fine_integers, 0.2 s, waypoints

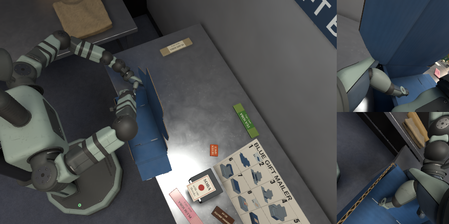R 429 102 830, -2 -13 -99, 11 99 -13, 47, tips 13 3 105, 18 63 105, 4 64 105, -10 64 102. L 518 74 876, -26 -93 -25, -95 20 23, 66, tips 14 0 105, 17 -78 105, 3 -79 105, -11 -82 102. Base. Camera 338 -501 2097, 20 33 -92, 90 -43 4
42903,10200,83004,-1677,-31185,2052,4742,1271,341,10476,1773,6325,10544,358,6360,10515,-1010,6372,10239,51800,7381,87599,13118,-13562,7410,6633,1371,13,10493,1724,-7816,10529,331,-7945,10489,-1062,-8176,10190,0,0,0

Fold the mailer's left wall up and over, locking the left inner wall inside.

43007,10401,82928,-1681,-31192,2024,4357,1272,288,10473,1773,5825,10544,358,5860,10515,-1010,5872,10239,51806,7376,88117,13083,-13570,7448,6495,1224,-44,10443,1725,-7802,10532,330,-7761,10497,-1060,-8134,10196,-3,4,3
